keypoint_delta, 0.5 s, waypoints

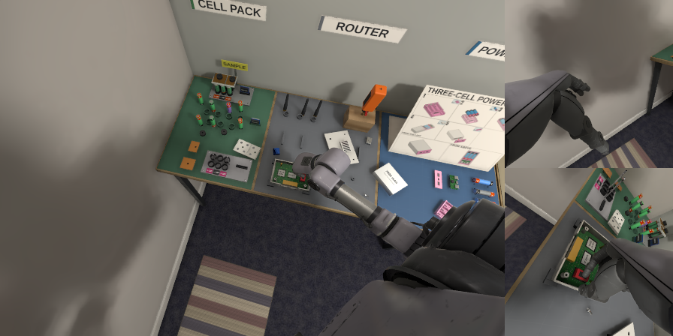R 202 873 313, 31 95 5, -87 26 42, 7, tips 15 28 125, 21 55 122, 5 44 74, -11 40 66, -27 38 59. L -244 692 -222, 1 96 30, 92 11 -37, 96, tips 15 12 123, 26 -105 124, 5 -106 125, -16 -106 122, -40 -102 103. Base. Camera 910, 0 93 36, 100 0 0

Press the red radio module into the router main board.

R494474503522494507472505526t500494500i504543503m500500500r500500500l500500499 L501500499500499499500499499 B500500500
